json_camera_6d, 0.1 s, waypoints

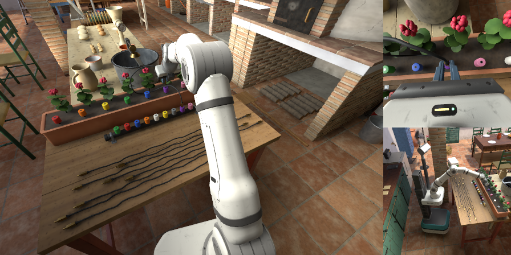R -136 -247 895, -27 21 94, 88 -33 33, 13. Base. Camera 1446, 0 -70 -71
{"arm": {"position": [-0.136, -0.247, 0.895], "rotation": [-0.381, -0.920, 0.095, 0.885, -0.332, 0.328], "gripper": 0.013}, "base": [0.000, 0.000, 0.000]}

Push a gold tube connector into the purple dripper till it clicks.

{"arm": {"position": [-0.134, -0.236, 0.898], "rotation": [-0.376, -0.924, 0.076, 0.885, -0.333, 0.327], "gripper": 0.000}, "base": [0.000, 0.000, -0.001]}
